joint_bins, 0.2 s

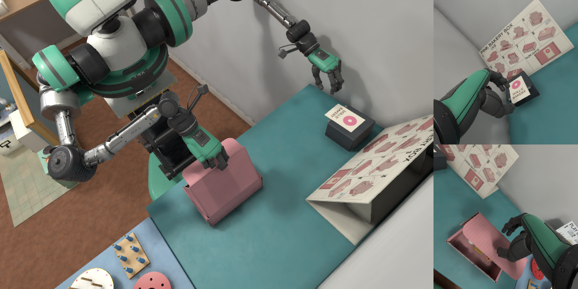R joints 81 24 -67 103 48 -92 58, 523 6 964, -7 -1 -100, 98 19 -7, 37, tips 15 21 125, 23 73 126, 6 73 126, -10 40 66, -22 39 59. L joints -58 84 54 101 71 -22 16, 538 495 901, 34 0 -94, -94 0 -34, 38, tips 15 -20 124, 24 -73 125, 6 -73 125, -10 -40 66, -21 -39 59. Torso joints 222. Camera 921 -145 1633, -53 23 -82, 60 78 -17

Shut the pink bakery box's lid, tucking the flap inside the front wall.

121 131 124 134 122 131 132 99 128 128 128 128 128 128 128 128 128 128 128 128 128 128 128 128 128 128 128 127 128 128 102 128 128 128 128 128 128 128 128 128 128 128 128 128 128 128 128
